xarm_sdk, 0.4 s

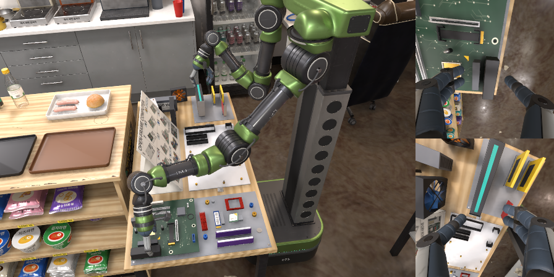R 392 -315 195, 0 0 -100, -91 -41 0, 65, tips 0 -42 145, 12 40 146, -12 40 146. L 659 513 80, -1 0 -100, 0 100 0, 72, tips 0 45 145, 12 -44 147, -12 -44 147. Base. Camera 487 1142 1068, -6 -75 -65, -99 11 -4
right.set_servo_cartesian([392.1, -315.3, 195.4, 180.0, 0.0, -65.9])
right.set_gripper_position(440)
right.move_thumb(0.0, -41.9, 145.4)
right.move_index(11.5, 40.4, 146.5)
right.move_middle(-11.5, 40.4, 146.5)
left.set_servo_cartesian([658.7, 512.5, 79.7, 179.9, -0.3, -179.8])
left.set_gripper_position(483)
left.move_thumb(0.0, 44.7, 145.2)
left.move_index(11.5, -44.0, 146.7)
left.move_middle(-11.5, -44.0, 146.7)
base.move(0.0, 0.0, 0.0)

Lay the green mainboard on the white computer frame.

right.set_servo_cartesian([392.3, -315.2, 195.3, 180.0, 0.0, -65.9])
right.set_gripper_position(441)
right.move_thumb(0.0, -42.4, 145.1)
right.move_index(11.5, 40.7, 146.5)
right.move_middle(-11.5, 40.7, 146.5)
left.set_servo_cartesian([659.2, 512.4, 60.6, 180.2, 0.3, -179.3])
left.set_gripper_position(482)
left.move_thumb(0.0, 44.6, 145.7)
left.move_index(11.5, -43.6, 147.0)
left.move_middle(-11.5, -43.6, 147.0)
base.move(0.1, 0.1, 0.0)
